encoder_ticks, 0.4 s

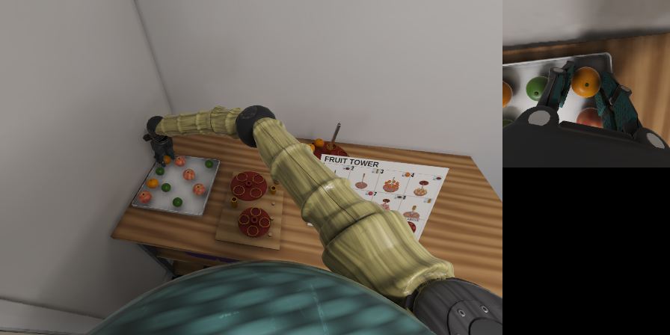R joints 83 -6 66 48 98 54 9, 917 243 38, 18 18 -97, 71 -70 1, 46. Torso joints 767. Base. Head -13 50. Camera 126 -17 812, 63 -14 -76, -22 -98 0
2991,1979,2795,2590,3166,2657,2149,46,767,0,0,2048,1905,2613

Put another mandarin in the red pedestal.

3024,1999,2803,2632,3170,2672,2165,41,767,0,0,2048,1905,2613
